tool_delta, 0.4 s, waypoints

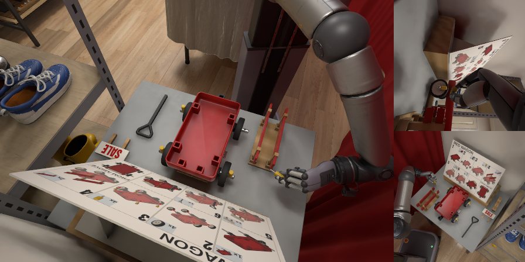R 209 550 198, -71 57 41, -68 -38 -63, 2, tips 13 29 104, 13 49 105, 6 38 52, -9 36 47. Base. Camera 653, 0 86 51, 100 0 0

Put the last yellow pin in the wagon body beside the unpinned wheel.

R460496512513502556498t501510497i502491497m500500500r500500500 B500500500
